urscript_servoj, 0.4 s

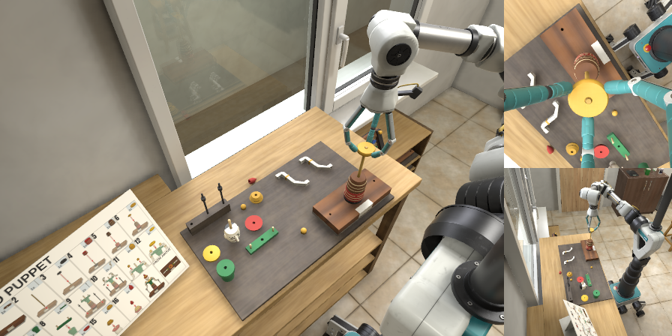R joints 130 74 -103 122 -69 103 120, 350 -282 278, -1 2 -100, -33 94 2, 42, tips 0 -27 198, 24 14 199, -24 14 199. Torso joints 314. Base. Camera 67 329 950, 51 -40 -76, -68 -73 -7
servoj([2.2728, 1.2928, -1.8007, 2.1244, -1.2003, 1.8005, 2.0885])
rq_move(194)
set_thumb([0.000, -0.027, 0.198])
set_index([0.024, 0.014, 0.199])
set_middle([-0.024, 0.014, 0.199])
set_torso([0.314])
set_base([0.000, 0.000, 0.0000])

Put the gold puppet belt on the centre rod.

servoj([2.1592, 1.3423, -1.8475, 2.1982, -1.3270, 1.6840, 2.0864])
rq_move(216)
set_thumb([0.000, -0.014, 0.195])
set_index([0.004, 0.003, 0.192])
set_middle([-0.004, 0.003, 0.192])
